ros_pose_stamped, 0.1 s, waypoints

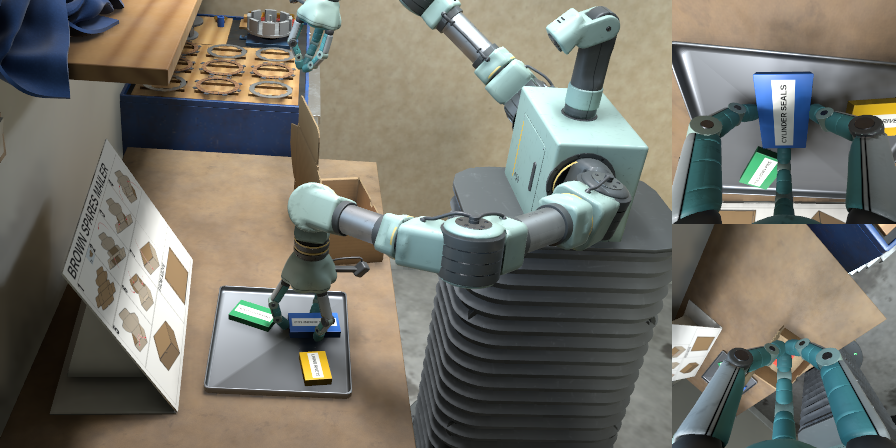R 554 -229 1160, 26 6 -96, -95 -19 -26, 0, tips 0 -6 146, 7 5 147, -7 5 147. L 542 285 872, 0 0 -100, -55 84 0, 58, tips 0 38 146, 33 -20 146, -31 -18 146. Base. Camera 618 1448 1787, -8 -85 -52, -100 5 8
right_pose: {position: {x: 0.5535, y: -0.2290, z: 1.1601}, orientation: {x: -0.768, y: 0.627, z: -0.082, w: 0.104}}
right_gripper: {position: 0.0000}
right_thumb: {thumb_x: 0.0000, thumb_y: -0.0058, thumb_z: 0.1463}
right_index: {index_x: 0.0070, index_y: 0.0049, index_z: 0.1469}
right_middle: {middle_x: -0.0072, middle_y: 0.0047, middle_z: 0.1466}
left_pose: {position: {x: 0.5415, y: 0.2850, z: 0.8720}, orientation: {x: 0.287, y: -0.958, z: 0.000, w: 0.000}}
left_gripper: {position: 0.0584}
left_thumb: {thumb_x: 0.0000, thumb_y: 0.0379, thumb_z: 0.1462}
left_index: {index_x: 0.0327, index_y: -0.0196, index_z: 0.1462}
left_middle: {middle_x: -0.0309, middle_y: -0.0177, middle_z: 0.1459}
base: {forward: 0.0000, left: 0.0000, turn_left: 0.000}

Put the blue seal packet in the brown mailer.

right_pose: {position: {x: 0.5532, y: -0.2295, z: 1.1601}, orientation: {x: -0.764, y: 0.632, z: -0.083, w: 0.104}}
right_gripper: {position: 0.0003}
right_thumb: {thumb_x: 0.0000, thumb_y: -0.0024, thumb_z: 0.1444}
right_index: {index_x: 0.0029, index_y: 0.0028, index_z: 0.1449}
right_middle: {middle_x: -0.0024, middle_y: 0.0025, middle_z: 0.1441}
left_pose: {position: {x: 0.5413, y: 0.2854, z: 0.8967}, orientation: {x: 0.282, y: -0.959, z: 0.001, w: 0.001}}
left_gripper: {position: 0.0435}
left_thumb: {thumb_x: 0.0000, thumb_y: 0.0297, thumb_z: 0.1446}
left_index: {index_x: 0.0234, index_y: -0.0134, index_z: 0.1439}
left_middle: {middle_x: -0.0230, middle_y: -0.0129, middle_z: 0.1438}
base: {forward: 0.0001, left: 0.0000, turn_left: 0.000}
